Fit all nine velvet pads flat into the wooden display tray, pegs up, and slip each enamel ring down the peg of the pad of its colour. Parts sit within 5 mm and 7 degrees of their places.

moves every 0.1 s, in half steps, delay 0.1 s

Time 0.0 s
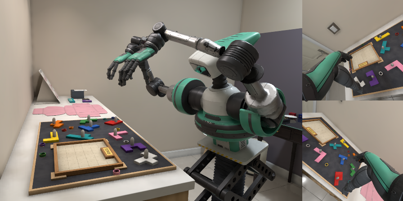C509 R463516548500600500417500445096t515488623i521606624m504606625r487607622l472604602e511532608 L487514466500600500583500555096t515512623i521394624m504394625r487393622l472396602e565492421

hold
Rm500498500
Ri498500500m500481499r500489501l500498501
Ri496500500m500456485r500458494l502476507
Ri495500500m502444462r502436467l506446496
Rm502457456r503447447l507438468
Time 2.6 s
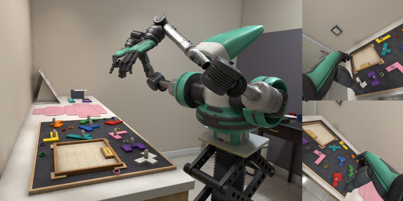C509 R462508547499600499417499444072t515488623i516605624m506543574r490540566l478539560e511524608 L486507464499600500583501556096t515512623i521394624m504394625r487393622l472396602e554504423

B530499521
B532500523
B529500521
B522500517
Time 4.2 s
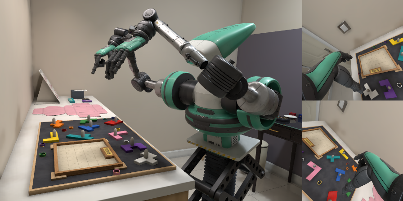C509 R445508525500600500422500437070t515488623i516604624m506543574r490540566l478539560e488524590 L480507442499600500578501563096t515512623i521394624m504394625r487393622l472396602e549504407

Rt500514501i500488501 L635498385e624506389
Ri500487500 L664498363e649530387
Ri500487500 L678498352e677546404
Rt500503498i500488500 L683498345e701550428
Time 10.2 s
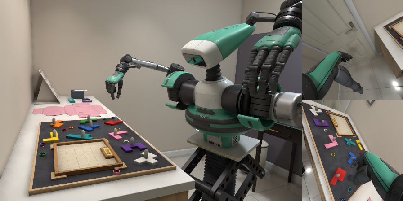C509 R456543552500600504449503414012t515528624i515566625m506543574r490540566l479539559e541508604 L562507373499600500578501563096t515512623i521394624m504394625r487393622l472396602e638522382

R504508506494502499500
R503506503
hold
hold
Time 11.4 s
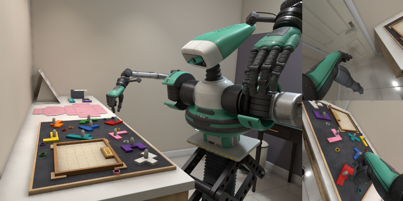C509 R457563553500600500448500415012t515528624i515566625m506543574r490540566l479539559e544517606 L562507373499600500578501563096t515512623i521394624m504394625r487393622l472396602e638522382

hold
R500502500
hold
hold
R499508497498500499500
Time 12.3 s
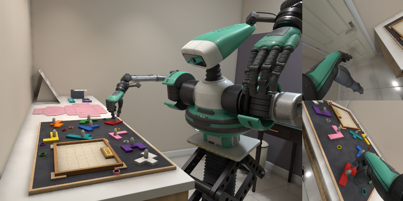C509 R456570553500600499448499415012t515528624i515566625m506543574r490540566l479539559e543518606 L562507373499600500578501563096t515512623i521394624m504394625r487393622l472396602e638522382

R502520501i500496500
R500510500t500505500i500495500
Rt500504500i500495500
Rt500499500i500497500
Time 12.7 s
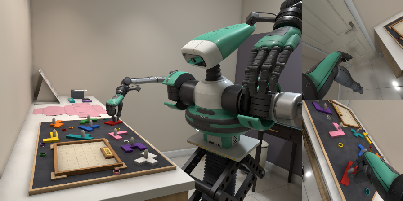C509 R456573553500600499448499415004t515533625i515561626m506543574r490540566l479539559e543519606 L562507373499600500578501563096t515512623i521394624m504394625r487393622l472396602e638522382

Rt501504499i501496499
Rt501509497i501492497m500500498r500500498l500501498
Rt501513496i502490496m500500497r500500497l500500497
R501498498m500500497l501500497
R499484487499502502500t501513496i502489496m500500497r500500497l501500498
R499466473499504502500i501489497m500500497r500500497l501501498
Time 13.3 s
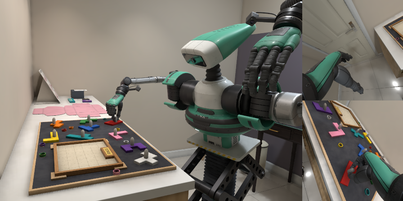C509 R456573552500600499448499415002t515534624i516560625m506544571r490540563l479539557e543518606 L562507373499600500578501563096t515512623i521394624m504394625r487393622l472396602e638522382

R496444450500506500500t501512497m500500497l500500498
R495432428500510500500m500500497r500500497l500500498
R493442407500512500500
R492460396498512499500m500500497r500501497l500501498
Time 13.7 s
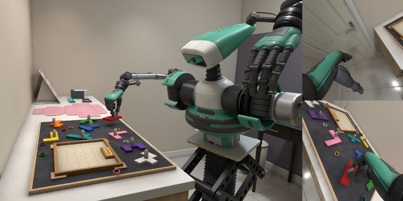C509 R455563543500600499444499417002t515535624i515560626m506544568r490540560l479540554e540515606 L562507373499600500578501563096t515512623i521394624m504394625r487393622l472396602e638522382

R491480389498514499500
R491492387498514499500
R492498385498514499500t501511496i502488496m500501497r500501498l500501498e396492478
R492498385499516502500e382512469
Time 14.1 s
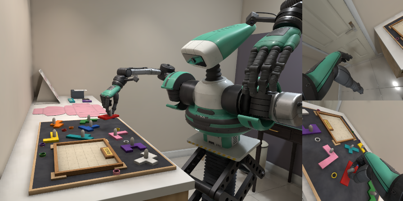C509 R454558521500600499437500423002t515535625i515560626m506544565r490541557l479540552e524509603 L562507373499600500578501563096t515512623i521394624m504394625r487393622l472396602e638522382

R492500385499516502500
R492500385500514500500r499502499l500501500
R491500387498514499500
R491498389497516501500
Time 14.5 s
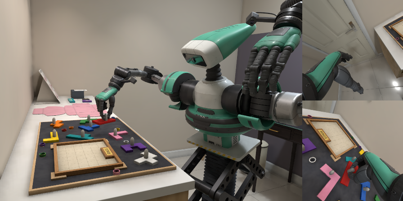C509 R452558497500600500429500429003t515535624i516560626m506545563r490542556l478541551e497516595 L562507373499600500578501563096t515512623i521394624m504394625r487393622l472396602e638522383

R491500387497516501500e386628372
R493500383500514500500
R494498381502514501500
R496498382501514503500
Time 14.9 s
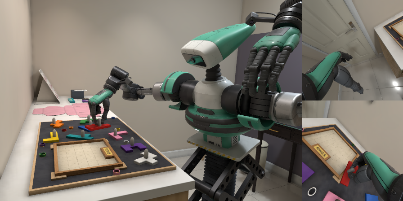C509 R450557474501600499422500438003t515535624i516560625m506545563r489543556l478542551e473540569 L562507373499600500578501563096t515512623i521394624m504394625r487393622l472396602e638522382

R495498384499514502500
R495500384499514502500
R493500383499514502500
R493500383499512502500
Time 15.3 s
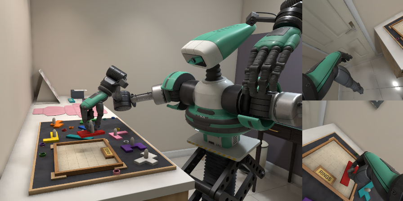C509 R449557450501600499415500447003t515535624i516560625m506545563r489543556l478542551e465547540 L562507373499600500578501563096t515512623i521394624m504394625r487393622l472396602e638522382

R492502385499512502500e509480388
R491508387499514502500
R493524398499512502500
R493542413499510502500
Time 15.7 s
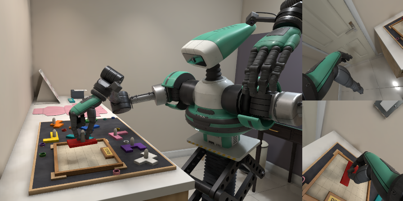C509 R447557426501600499410500456003t515535624i516560625m506545563r489543556l478542551e467544515 L562507372499600500578501563096t515512623i521394624m504394625r487393622l472396602e638522383

R494544440499506502500
R496534465499504502500
R497518488
hold
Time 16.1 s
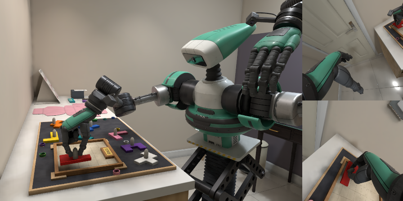C509 R446565412501600499408501461003t515535624i516560626m506545563r489543556l478542551e471545504 L562507372499600500578500563096t515512623i521394624m504394625r487393622l472396602e638522383

hold
R500500500
hold
R502504501498500504500
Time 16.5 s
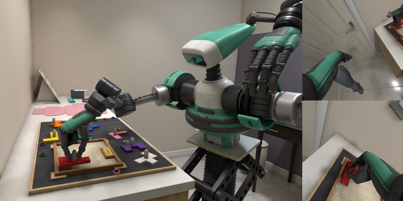C509 R446566411500600499408500461003t515535624i516560625m506545563r489543556l478542551e471545503 L562507373499600500578501563096t515512623i521394624m504394625r487393622l472396602e638522383

R503508503499500506500
R503512503
R501514503
R500516500499500502500
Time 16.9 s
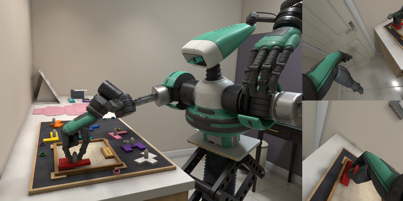C509 R446568412497600499408497461003t515535624i516560625m506545563r489543556l478542551e471546504 L562507373499600500578501563096t515512623i521394624m504394625r487393622l472396602e638522383

R500514500
R501510498
R499508497
R499506497
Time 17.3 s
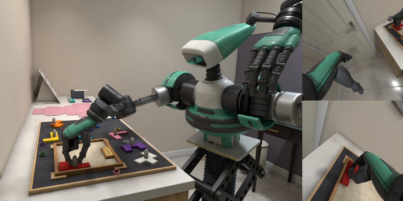C509 R446571411497600498408496461003t515535624i516560625m506545563r489543556l478542551e471548505 L562507373499600500578501563096t515512623i521394624m504394625r487393622l472396602e638522383

R500506500
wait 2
Rt501509498i501491497
R500502500t500503499i500496499
Rt500499500i500501500
R500500500t500499500i500501500
R499498502t500498500i500502500
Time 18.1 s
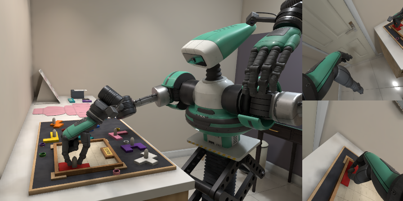C509 R446571411497600498408496461005t515533624i515561626m506545563r489543556l478542551e472548505 L562507373499600500578501563096t515512623i521394624m504394625r487393622l472396602e638522383

R500494504t500498500i500502500
R499482513500502500500t500495500i499505500m500500501r500499501l500500501
R497468527500506500500m500499505r500498504l501498503
R492454553500512500500i500503500m500499504r500499503l501497504e482482531
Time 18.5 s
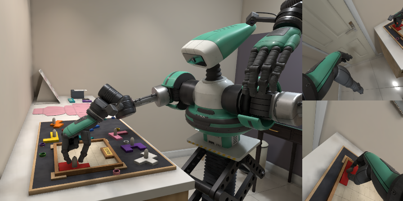C509 R446569413497600498408496462010t515530624i515565626m506545563r490543556l478542551e471548505 L562507372499600500578501563096t515512623i521394624m504394625r487393622l472396602e638522383

R489452578501518498500m500499507r500498506l500499504
R485466596501522498500i500499500r500500504l500500502
R485486607501526498500m500501504r500500504l500500502
R484498613501528498500m500501503r500501503l501500502
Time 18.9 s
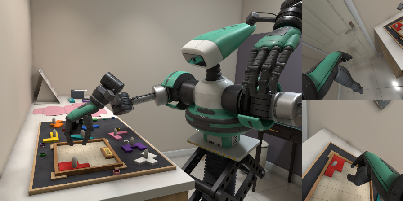C509 R443562430497600498403497475012t515528624i515567626m506543570r490541562l478540556e467546515 L562507373499600500578501563096t515512623i521394624m504394625r487393622l472396602e638522383

R484500613501526498500m500500502r500500502
R483500613501526498500m500500502r500500502l501500502e493502584
R483500613501526498500m500500502r500499501e495484590
R483500613501528498500r500499501e497464599
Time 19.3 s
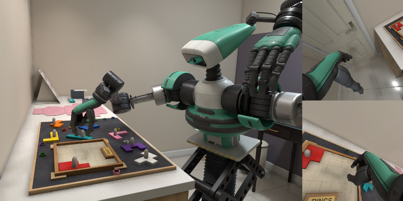C509 R440562453497600498400497494012t515528624i515566626m507544573r490541565l479540558e465548532 L562507373499600500578501563096t515512623i521394624m504394625r487393622l472396602e638522383

R484500615501528498500r500499501l500499501e504458598
R484500615502528496500e512472595
R483500613502526496500e522480589
R482498610501526498500
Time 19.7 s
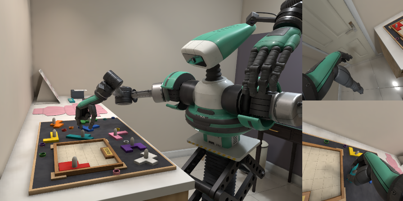C509 R437562476498600499401498513012t515528624i515566626m507544574r490540566l478539559e466542553 L562507373499600500578501563096t515512623i521394624m504394625r487393622l472396602e638522382

R483498611501526498500
R484502613501526498500 L502500501
R483500613501526498500
R481498612501526498500
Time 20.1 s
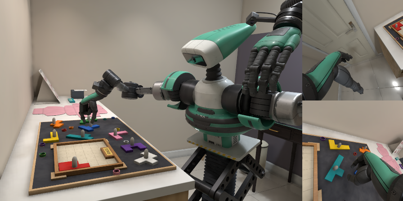C509 R433562500499600499405499532012t515528624i515566626m507544574r490540566l478539559e473537571 L562507373499600500578501563096t515512623i521394624m504394625r487393622l472396602e638522383

R482498608500526500500
R485504598502524501500
R487508582502520501500
R492514553501514498500
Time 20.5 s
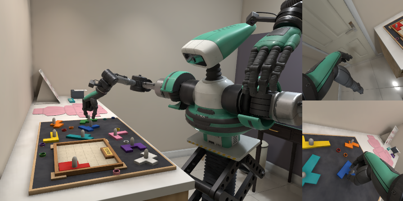C509 R429563521499600499412500548012t515528624i515566626m507544574r490540566l478539559e484527586 L562507373499600500578501563096t515512623i521394624m504394625r487393622l472396602e638522383

R496514529
R497510512500502500500
hold
hold
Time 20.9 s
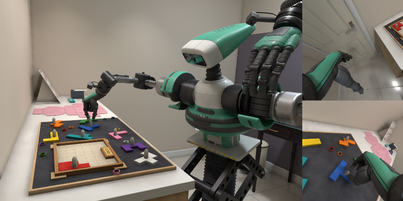C509 R428565527499600499414500552012t515528624i515566626m507544574r490540566l478539559e489523590 L562507373499600500578501563096t515512623i521394624m504394625r487393622l472396602e638522383

hold
R503508499
R503518499
R503528499
R503534499t500503500i500496500
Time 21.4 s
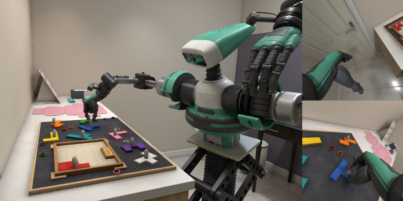C509 R428567526499600499414500552012t515528624i515566626m507544574r490540566l478539559e489523590 L562507373499600500578501563096t515512623i521394624m504394625r487393622l472396602e638522383

R500530500t501505500i501494500
R500520500i501493500
R500510500t500504500i501493500
Rt500504500i501494500
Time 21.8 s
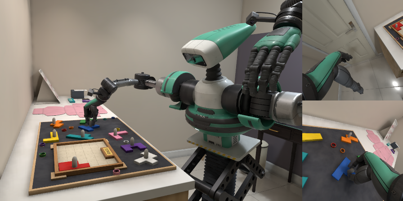C509 R429573526499600499415500552005t515532624i516561626m507544574r490540566l478539559e489523590 L562507373499600500578501563096t515512623i521394624m504394625r487393622l472396602e638522383

Rt500502499i500496498
Rt501506498i501492497m500500498r500500498l501500499
Rt501511496i502488495m500500497r500500497l501500497
Ri502489496
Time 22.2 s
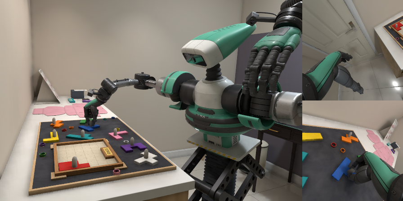C509 R429573526499600499414500552004t515532624i516558626m507544573r490540565l479539559e489523590 L562507373499600500578501563096t515512623i521394624m504394625r487393622l472396602e638522383

R501496498t501512496i502489496m500500497r500500497
R502484490500492500500t501511497m500500497r500500497l501501498
R504466476500482500500m500500497l501501498
R509442451500464500500m500500497r500500497l501501498
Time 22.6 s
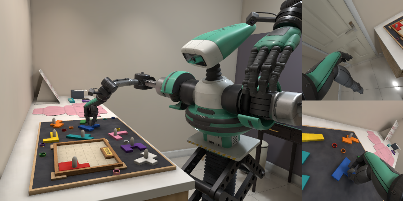C509 R429571525499600499413500549003t515533624i516558625m507544569r490540562l479540556e489523590 L562507373499600500578501563096t515512623i521394624m504394625r487393622l472396602e638522383

R514428430501448498500m500500497l500500498
R517440413500436500500m500500497r500501497l500500498
R517464407500428500500
R516484404500424500500m500500497r500501498l500501498
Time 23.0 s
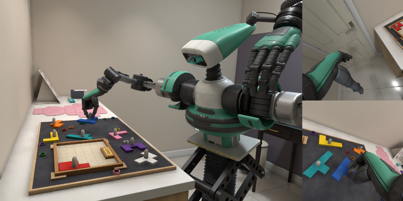C509 R432559510500600500401500512003t515533624i516558625m507544566r490540559l479540553e486526587 L562507373499600500578501563096t515512623i521394624m504394625r487393622l472396602e638522383

R516494404500424500500
R515500404498426499500
R514500405498426499500m500501499r500501499l500501499
R511500406498424499500
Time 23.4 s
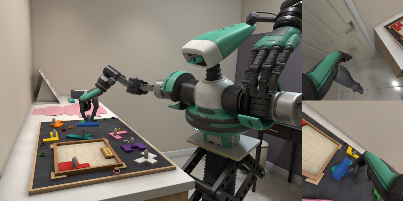C509 R435558490500600501409500459003t515533624i516558625m507544564r490541557l478541552e480531581 L562507373499600500578501563096t515512623i521394624m504394625r487393622l472396602e638522383

R511500406498424499500e466528448
R509502406498426499500r499501499e464526438
R507502405498426499500
R508502403498424499500
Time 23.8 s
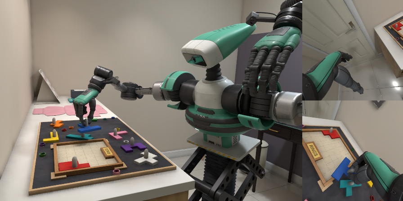C509 R437557471500600501443501418004t515533624i516558625m507545563r490542556l478542551e472537570 L562507373499600500578501563096t515512623i521394624m504394625r487393622l472396602e638522383

R506502402498424499500
R506500402499426502500
R506500402499426502500
R507504400499424502500
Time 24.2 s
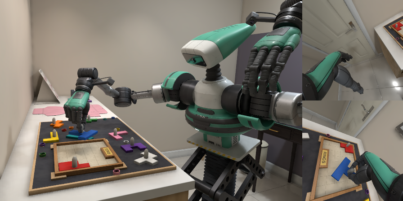C509 R439557450500600501493501400004t515533624i516558625m507545563r490542556l478542551e465543549 L562507373499600500578501563096t515512623i521394624m504394625r487393622l472396602e638522383

R505512399498426499500
R505526410497434501500
R505542425499446502500
R504542451499464502500
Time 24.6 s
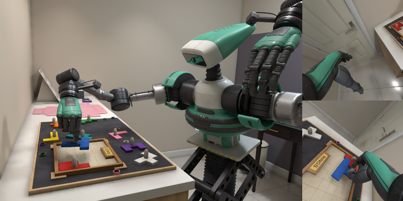C509 R440561431500600500542500409004t515533624i516558625m507545563r490542556l478542551e465542522 L562507372499600500578501563096t515512623i521394624m504394625r487393622l472396602e638522383

R501532472499480502500
R500516491499492502500
hold
hold
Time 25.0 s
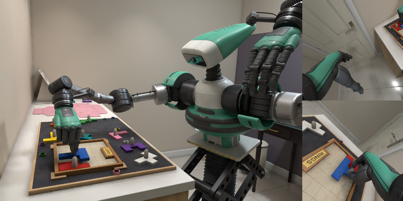C509 R441567425500600500554500416004t515533624i516558625m507545563r490542556l478542551e467541511 L562507373499600500578501563096t515512623i521394624m504394625r487393622l472396602e638522383

hold
R498500499501502498500
R498502499
R498506499499502497500
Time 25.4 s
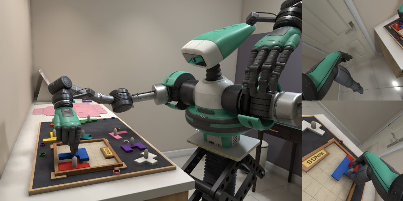C509 R440567425500600500554500416004t515533624i516558625m507545563r490542556l478542551e467541511 L562507373499600500578501563096t515512623i521394624m504394625r487393622l472396602e638522383

R499512502
R499516502
R500514500
R501512498
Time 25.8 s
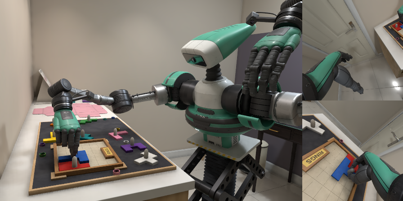C509 R440570425501600500553499415004t515533624i516558625m507545563r490542556l478542551e468542511 L562507373499600500578501563096t515512623i521394624m504394625r487393622l472396602e638522383

R499508497
R499506497t502512497r500501500
R500504500
hold
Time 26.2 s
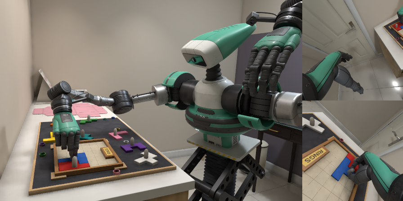C509 R440571425501600500553499415004t515533624i516558625m507545563r490543556l478542551e468543511 L562507373499600500578501563096t515512623i521394624m504394625r487393622l472396602e638522383

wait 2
R500502500t501506498i501495498
Rt499500500i500500501
R500500500t500499500i500501500
Rt500498500i500501500
R500496500t500498500i499502499
R502492501t500497500i499503500
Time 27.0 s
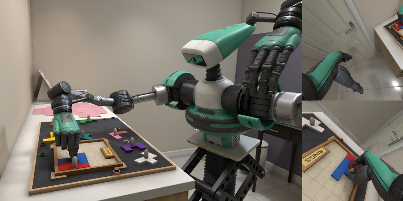C509 R440571425501600500553499415006t515532624i516560626m507545563r490543556l478542551e468543511 L562507373499600500578501563096t515512623i521394624m504394625r487393622l472396602e638522383

R502480501t500496500i499506500m500498503r500498503l500499503
R502468505t500497500m500499503r500497504
R507456518m500499507r500498507l501498506e490484522
R513452539m500500505l500499504
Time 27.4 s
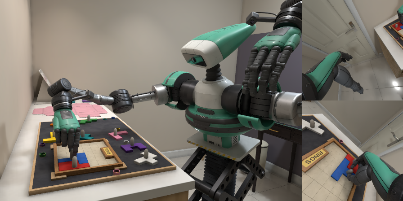C509 R440568425501600500553499415012t515528624i515565626m507544565r490541559l478541553e468542511 L562507373499600500578501563096t515512623i521394624m504394625r487393622l472396602e638522383

R523466567500502500500r500500504l500500503
R531486588m499500502l500500502
R535498603500504500500m499500502r500500502
R538498607r500500502
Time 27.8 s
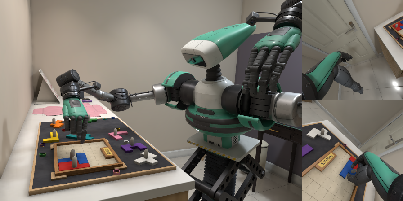C509 R444561437500600500552500415013t515527624i515567626m507544570r490540564l478540557e464543525 L562507372499600500578501563096t515512623i521394624m504394625r487393622l472396602e638522382

R539500609501502498500m500500502l501500501
R539500609501502498500m500500502e520500618
R539500609m500500502e527486621
R539500609501502498500m500500502l500499501
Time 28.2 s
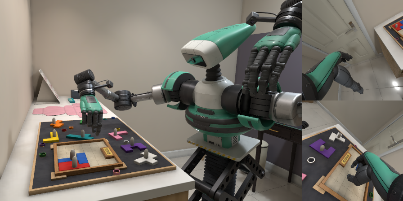C509 R452561460500600499550500414013t515527624i515567626m506543572r490540566l479540559e466546550 L562507372499600500578500563096t515512623i521394624m504394625r487393622l472396602e638522383

R539502609501504498500
R538500607
R534504596
R528508580501502498500
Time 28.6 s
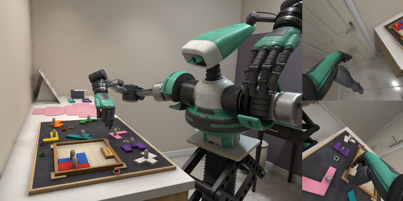C509 R460562482500600499548500412013t515527624i515567626m506543574r490540566l478539560e476538575 L562507373499600500578500563096t515512623i521394624m504394625r487393622l472396602e638522383

R518512554
R510514531
R503510512500500500500
R500504504
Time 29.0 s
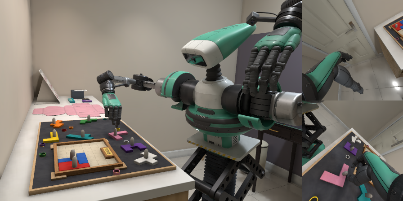C509 R465564494500600500548500412013t515527624i515567626m506543574r490540566l478539560e486525588 L562507373499600500578501563096t515512623i521394624m504394625r487393622l472396602e638522383

hold
hold
R500510500
R500520500
R499530502
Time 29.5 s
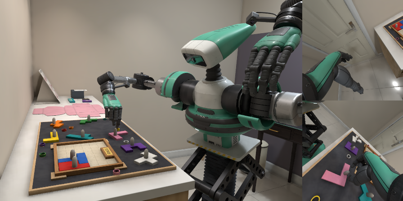C509 R465565495500600500547500412013t515527624i515567626m506543574r490540566l478539560e487524589 L562507373499600500578501563096t515512623i521394624m504394625r487393622l472396602e638522383

R499534502t500503500i500496500
R500530500t500505500i500494500
R500522500i500494500
R500510500t500504500i501494500
